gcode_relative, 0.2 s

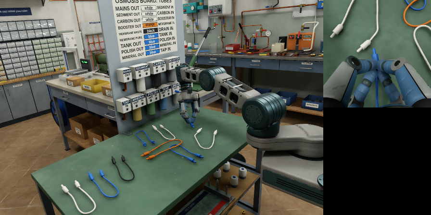R 589 32 48, -38 32 -87, 93 15 -34, 5, tips 0 -11 157, 9 0 158, 0 13 157, -13 0 157. Base. Camera -134 903 538, 69 -64 -34, -70 -71 -8

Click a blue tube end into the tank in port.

G91 G1 X-4.3 Y-1.4 Z6.3 A0.0 B0.0 C0.0 S0.0
M100 (thumb) 0.0 -0.9 2.7
M100 (index) 2.5 0.0 3.2
M100 (middle) 0.0 7.0 3.0
M100 (ring) -7.9 0.0 2.6
